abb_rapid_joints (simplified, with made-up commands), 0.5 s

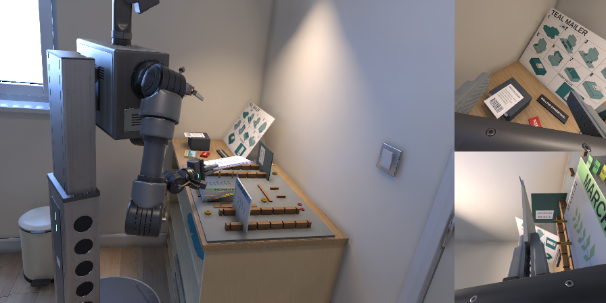R joints -19 22 -53 123 50 3 -107, 381 -154 139, 99 10 6, 8 -20 -98, 4. L joints 26 -3 19 131 -31 -95 21, 584 342 320, 85 20 -49, 24 -97 2, 110. Torso joints 803. Base. Camera -417 -1123 652, 62 71 -33, 77 -62 12
T_ROB_R: MoveAbsJ [-19.4,21.6,-53.2,122.5,50.2,3.4,-107.0], v10, fine, tool0;
T_ROB_R: g_MoveTo 3.8;
T_ROB_L: MoveAbsJ [26.2,-3.0,18.9,131.2,-31.1,-95.4,21.4], v10, fine, tool0;
T_ROB_L: g_MoveTo 110.0;
Set_torso [802.8];
Set_base [0.0,0.0,0.0];

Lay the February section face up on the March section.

T_ROB_R: MoveAbsJ [-25.6,14.5,-51.7,116.7,56.1,9.8,-96.2], v150, fine, tool0;
T_ROB_R: g_MoveTo 0.0;
T_ROB_L: MoveAbsJ [26.1,-3.0,18.8,131.2,-31.2,-95.4,21.6], v10, fine, tool0;
Set_base [0.1,-0.1,0.0];
